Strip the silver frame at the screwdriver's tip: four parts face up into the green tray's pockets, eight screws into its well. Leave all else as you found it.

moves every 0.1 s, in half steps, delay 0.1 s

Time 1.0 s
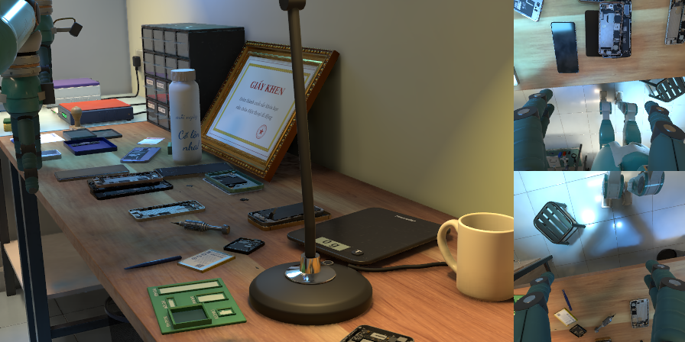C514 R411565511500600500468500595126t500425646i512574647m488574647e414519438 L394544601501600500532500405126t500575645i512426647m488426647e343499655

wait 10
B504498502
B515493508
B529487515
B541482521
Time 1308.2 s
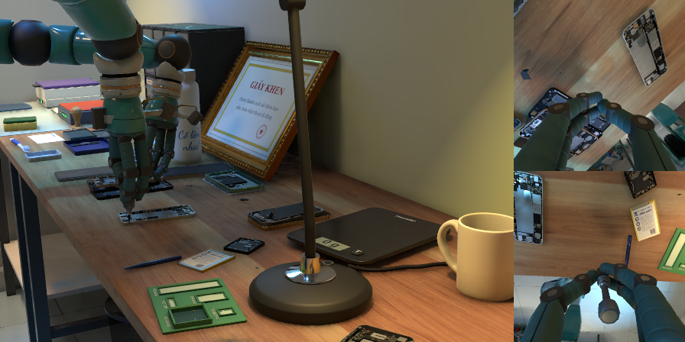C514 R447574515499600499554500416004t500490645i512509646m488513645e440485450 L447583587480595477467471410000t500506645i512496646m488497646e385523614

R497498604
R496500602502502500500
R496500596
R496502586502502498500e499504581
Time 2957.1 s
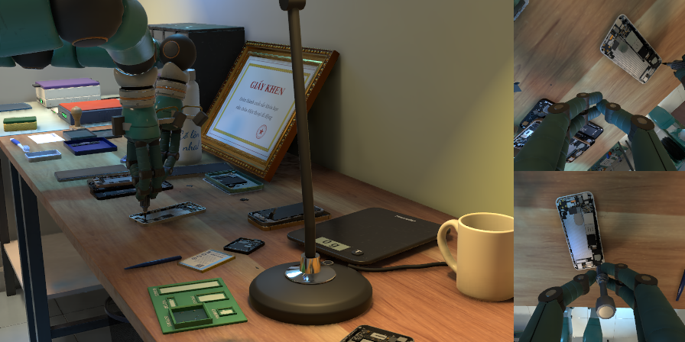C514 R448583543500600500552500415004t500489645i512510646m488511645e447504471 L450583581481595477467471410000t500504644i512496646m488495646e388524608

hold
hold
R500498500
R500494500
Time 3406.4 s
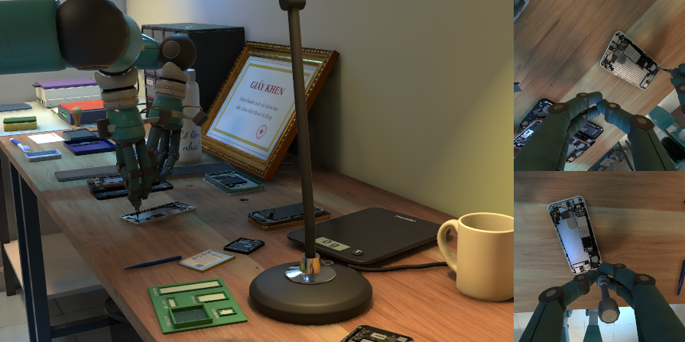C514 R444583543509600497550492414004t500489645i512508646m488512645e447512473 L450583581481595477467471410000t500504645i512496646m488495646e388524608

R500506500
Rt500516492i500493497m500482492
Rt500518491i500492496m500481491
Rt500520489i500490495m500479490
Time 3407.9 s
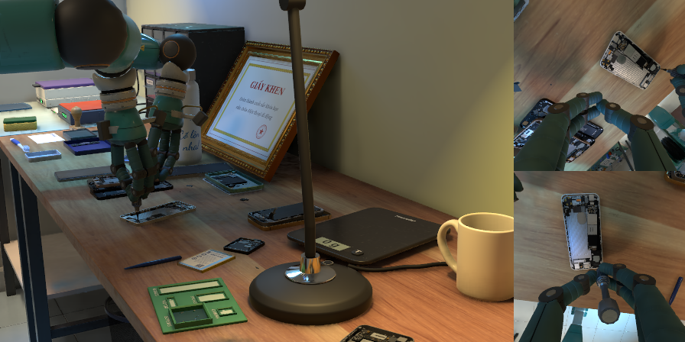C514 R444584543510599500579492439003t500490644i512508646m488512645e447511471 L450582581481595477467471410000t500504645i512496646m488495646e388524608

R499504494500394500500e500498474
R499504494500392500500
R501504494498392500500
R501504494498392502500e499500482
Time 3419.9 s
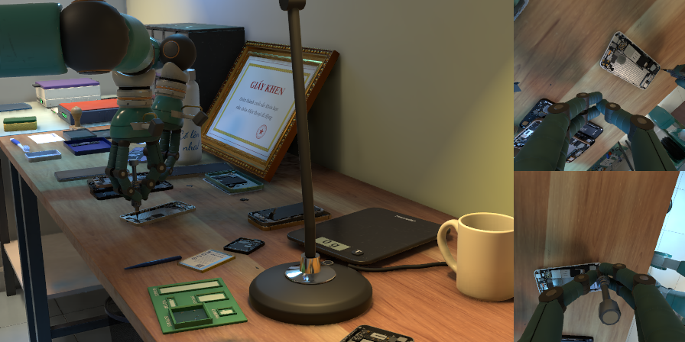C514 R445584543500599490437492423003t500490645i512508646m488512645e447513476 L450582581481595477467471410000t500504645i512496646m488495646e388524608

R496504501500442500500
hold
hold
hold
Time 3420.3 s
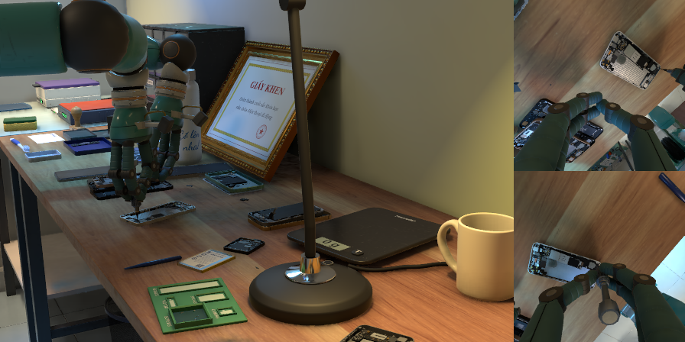C514 R445584543503599490459492409003t500490645i512508646m488512645e447513476 L450583581480595477467471410000t500504645i512496646m488495646e388524608

hold
hold
hold
hold
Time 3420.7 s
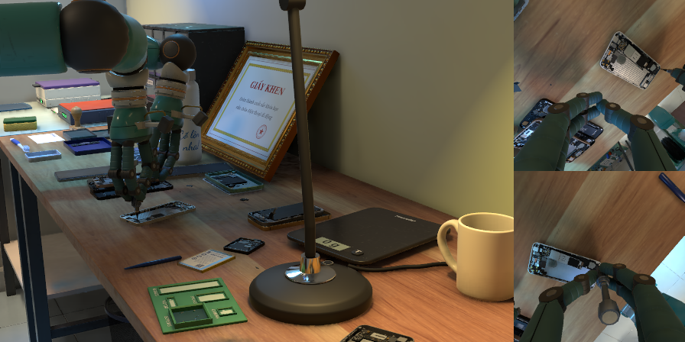C514 R445584543503599490459492409003t500490645i512508646m488512645e447513475 L450583581481595477467471410000t500504645i512496646m488495646e388524608

hold
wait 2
R500498500
R500494500
Rt500518491i500492497m500481491
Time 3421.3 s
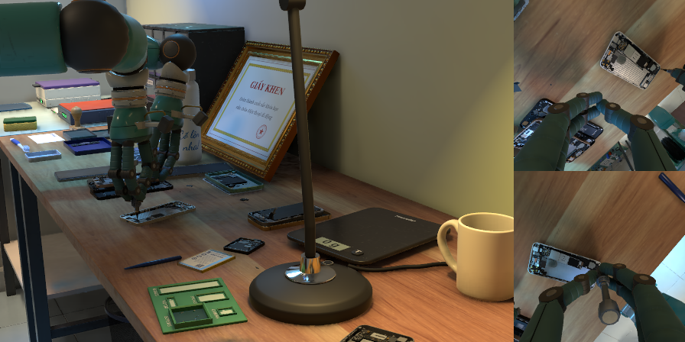C514 R445583543503599490459492409003t500490645i512508646m488512645e447513475 L450583581481595477467471410000t500504645i512496646m488495646e388524608

R500498502t500513493i500495498m500484493
hold
R500502500
R500504500
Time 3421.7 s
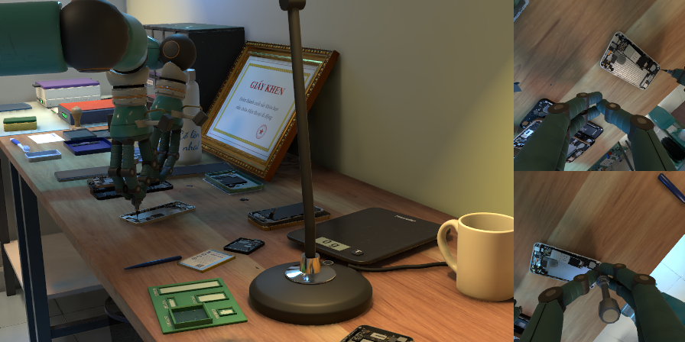C514 R445583543503599490458492409004t500489645i512508646m488512645e447513476 L450583581481595477467471410000t500504645i512496646m488495646e388524608

R500506500
hold
R500504500
Rt500516492i500494497m500482492
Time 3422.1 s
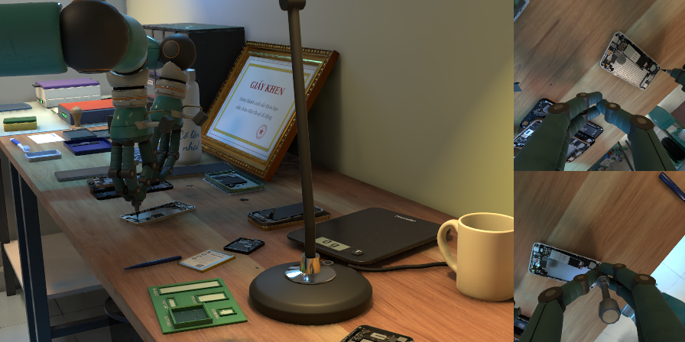C514 R445584543503599490458492409004t500489644i512508646m488512645e447513476 L450583581481595477467471410000t500504645i512496646m488495646e388524608

Rt500518491i500492496m500481491
Rt500520490i500490496m500479490
hold
hold
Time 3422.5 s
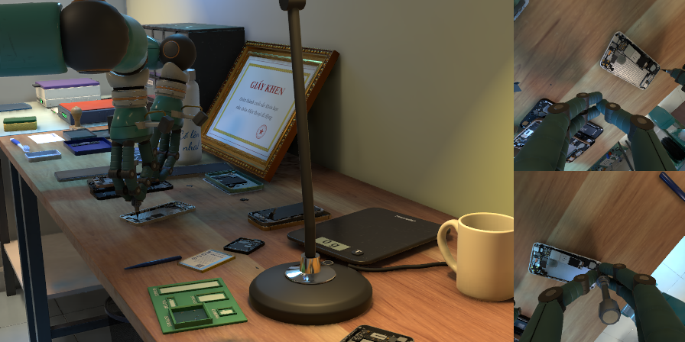C514 R445584544503599490458493409003t500490644i512508646m488512645e447513476 L450583581481595477467471410000t500504645i512496646m488495646e388524608

R502500500
R502496500
R500496498
Rt500515493i500495498m500483493
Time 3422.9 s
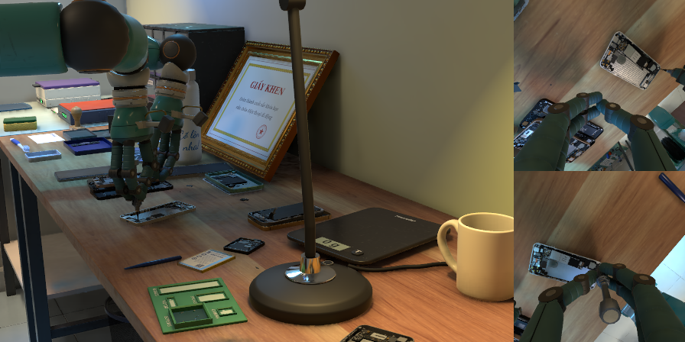C514 R445583543503599490458492409003t500490644i512508646m488512645e447513476 L450583581480595477467471410000t500504645i512496646m488495646e388524608

Rt500514494i500496498m500484493
R500502500
R500504500i500495498
R500504500
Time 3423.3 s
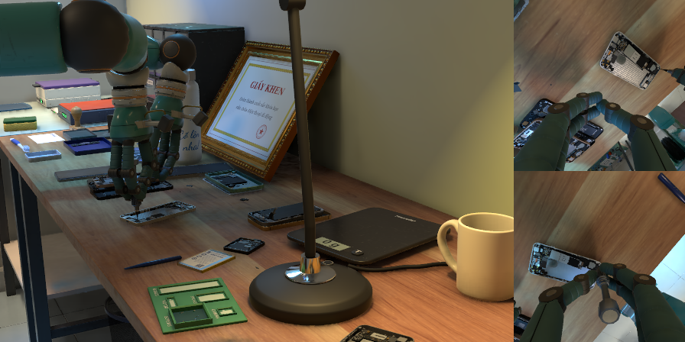C514 R445583543503599490458492409004t500490645i512509646m488512646e447513475 L450583581481595477467471410000t500504645i512496646m488495646e388524608

R500504500
R500506500
Rt500515493i500494498m500483493
Rt500517491i500492497m500481491
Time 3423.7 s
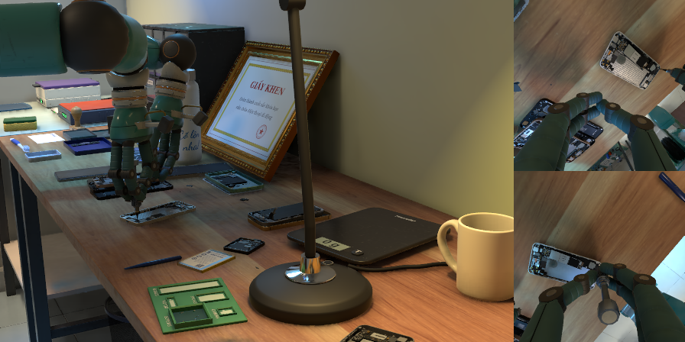C514 R445584543503600490458493409004t500490645i512508646m488512646e447513475 L450583581481595477467471410000t500504645i512496646m488495646e388524608

Rt500519490i500490496m500480490
Rt500520489m500479490
hold
hold
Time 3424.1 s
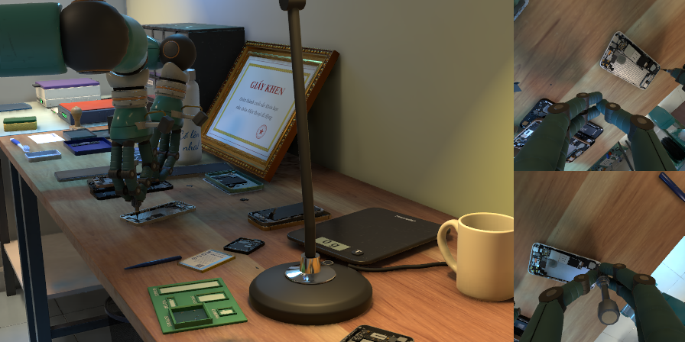C514 R445584543503599490458492409003t500490645i512508646m488512645e447513475 L450583581481595477467471410000t500504645i512496646m488495646e388524608

hold
hold
hold
hold
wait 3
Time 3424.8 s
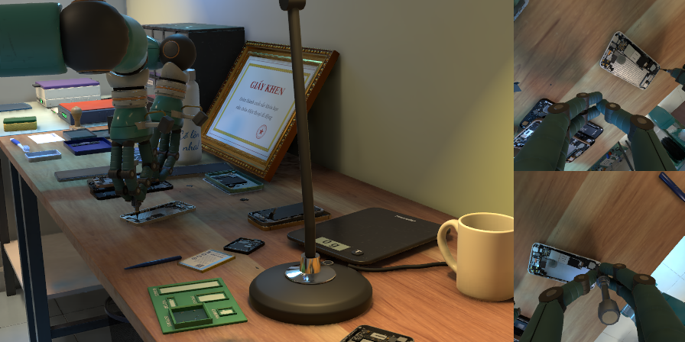C514 R445584543503599490458492409003t500490644i512508646m488512645e447513475 L450583581481595477467471410000t500504645i512496646m488495646e388524608

hold
R500500500
R500496500
R500496500
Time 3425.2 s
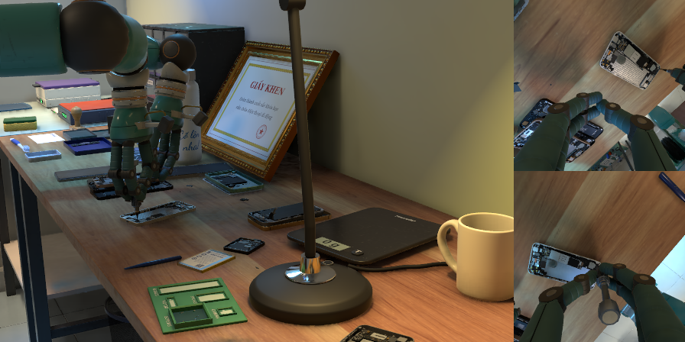C514 R445583543503599490458492409003t500490644i512508646m488512645e447513475 L450583581481595477467471410000t500504645i512496646m488495646e388524608

Rt500514493i500494498m500483492
Rt500513494i500495498m500484493
R500502500
R500504500
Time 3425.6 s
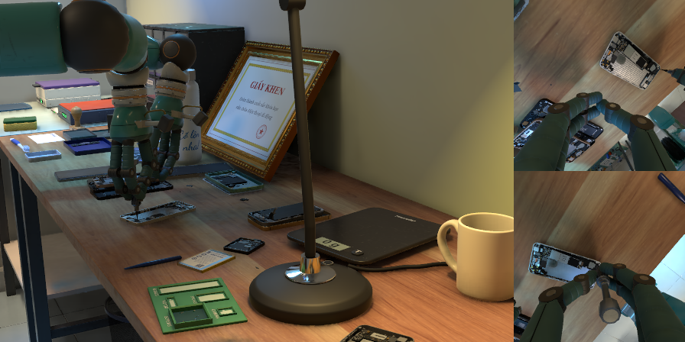C514 R445583543503599490458492409004t500490645i512508646m488512645e447513475 L450583581481595477467471410000t500504645i512496646m488495646e388524608

R500504500
R500504500
R500506500
Rt500515493m500483493
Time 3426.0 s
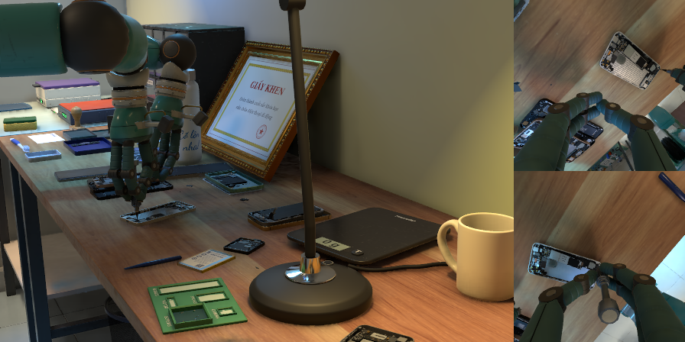C514 R445584543503599490458493409004t500489645i512508646m488512645e447513475 L450583581481595477467471410000t500504645i512496646m488495646e388524608

Rt500517492i500492497m500481492
Rt500519490i500491496m500480490
Rt500520489i500490495m500479490
hold
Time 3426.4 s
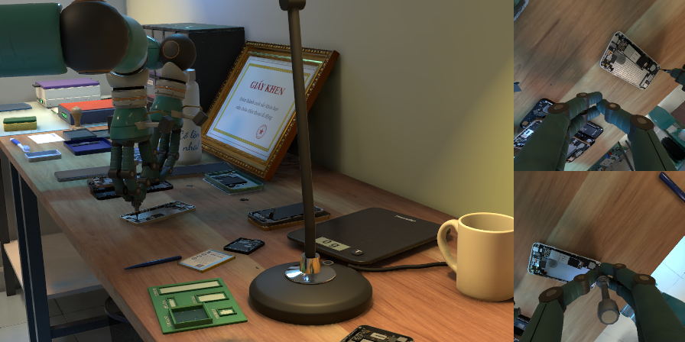C514 R445584543503600490458493409003t500490645i512508646m488512645e447513475 L450583581481595477467471410000t500504645i512496646m488495646e388524608

Ri500490496
R500502500
hold
R502500500
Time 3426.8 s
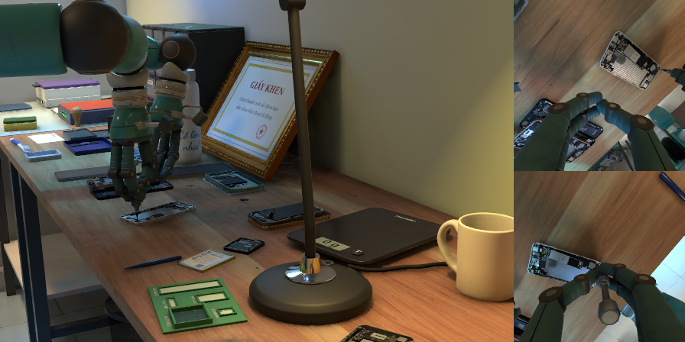C514 R445584543503599490458492409003t500490644i512508646m488512645e447513476 L450583581481595477467471410000t500504645i512496646m488495646e388524608

R502498500
R500496500t500519490i500491496
R500494500t500513494i500495498m500484493
R500490500
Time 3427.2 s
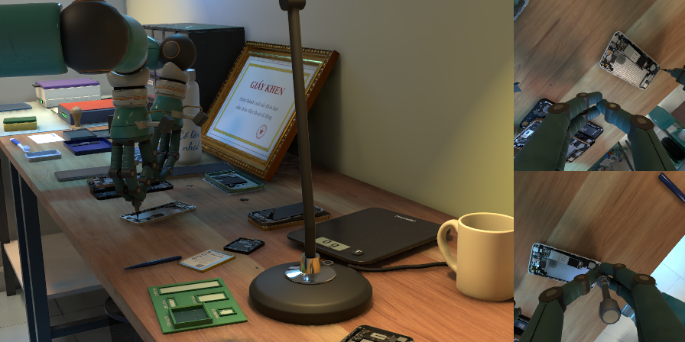C514 R445583543503599490458492409003t500490644i512508646m488512645e447513475 L450583581480595477467471410000t500504645i512496646m488495646e388524608

R500488500e500486500
R500490500500528500500e500488502
R502496498500568500500e500498502
R504498497500592500500
